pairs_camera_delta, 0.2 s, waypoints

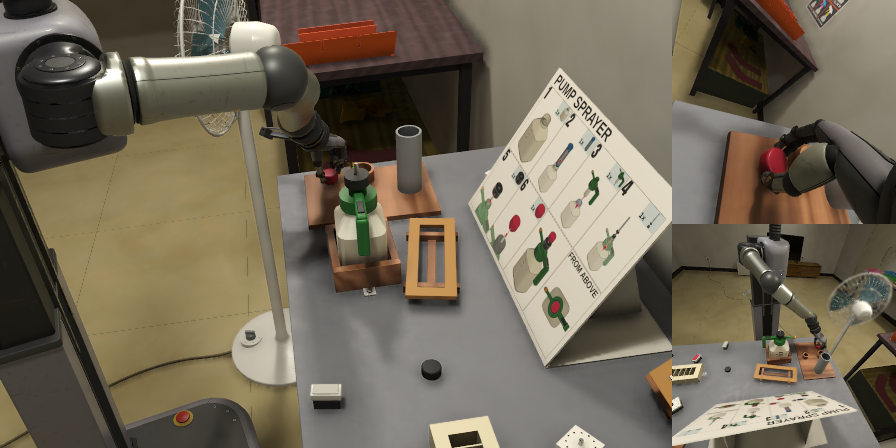R -14 -107 1445, 8 81 59, 58 -52 63, 30, tips 13 17 105, 20 60 105, 5 60 105, -8 34 56. Base. Camera 796, -8 -81 -59

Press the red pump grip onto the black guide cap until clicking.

position x=+0 y=+1 z=+0 grip=-15 thumb thumb_x=+0 thumb_y=-1 thumb_z=+0 index index_x=+0 index_y=-1 index_z=+0 middle middle_x=+1 middle_y=+0 middle_z=+0 ring ring_x=+0 ring_y=+0 ring_z=+0
